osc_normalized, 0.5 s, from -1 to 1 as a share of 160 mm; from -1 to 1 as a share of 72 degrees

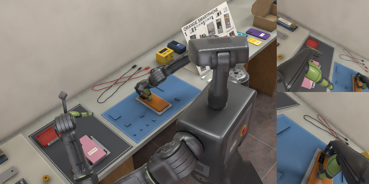R 528 -220 17, 1 3 -100, 98 -19 0, 27, tips 16 18 107, 16 76 108, 6 44 68, -10 41 60, -22 41 53. L 541 192 229, 3 -83 -56, -88 -29 38, 96, tips 15 12 123, 21 -106 124, 4 -106 125, -13 -107 122, -28 -104 102. Base. Camera -269 730 1148, 49 -57 -66, -80 -60 -8

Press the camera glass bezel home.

[-0.002, 0.001, 0.054, 0.000, 0.000, 0.000, 0.43, 0.000, 0.000, 0.000, 0.000, 0.000, 0.000, 0.000, -0.005, 0.019, 0.001, -0.004, 0.014, 0.006, -0.008, 0.019, 0.000, 0.000, 0.000, 0.000, 0.000, 0.000, -1.00, 0.000, 0.000, 0.000, 0.000, 0.000, 0.000, 0.000, 0.000, 0.000, 0.000, 0.000, 0.000, 0.000, 0.000, 0.000, 0.000, 0.000, 0.000]
